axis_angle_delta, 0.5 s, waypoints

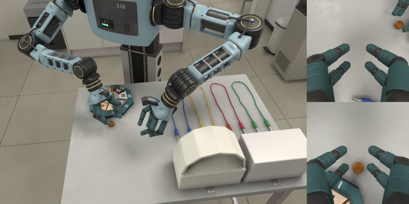R 405 101 53, 25 53 -81, 91 -42 0, 35, tips 19 -26 131, 19 25 131, -19 25 131, -19 -25 131. L 441 268 111, 34 -45 -83, -80 -60 0, 27, tips 18 21 131, 19 -22 131, -19 -22 131, -19 21 131. Base. Camera 926 498 786, -65 -27 -71, -37 93 -1

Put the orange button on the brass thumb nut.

right position: 0.1 -0.1 -0.5; rotation: 0.80 -0.20 -0.56 0.2; gripper: 3.5; thumb: 0.0 0.0 0.0; index: 0.0 0.0 0.0; middle: 0.0 0.0 0.0; ring: 0.0 -0.1 0.0
left position: 0.2 0.1 0.0; rotation: -0.01 -0.43 0.90 0.7; gripper: 2.7; thumb: 0.0 0.1 0.0; index: 0.0 0.1 0.0; middle: 0.0 0.0 0.0
base: 0.0 0.0 0.0
